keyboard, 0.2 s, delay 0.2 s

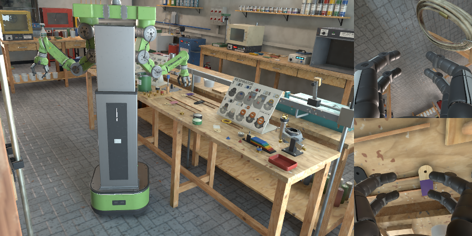R 87 649 2396, 6 100 5, -46 -2 89, 51, tips 18 -33 132, 18 33 132, -18 34 133, -18 -33 133. L -1023 555 2198, -30 95 7, -94 -29 -18, 44, tips 18 30 146, 18 -30 146, -18 -30 147, -18 30 146. Base. Camera 1574, 2 37 93, 100 -5 0

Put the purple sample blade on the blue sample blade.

R> d4 f4 w7 i1 q1 l1
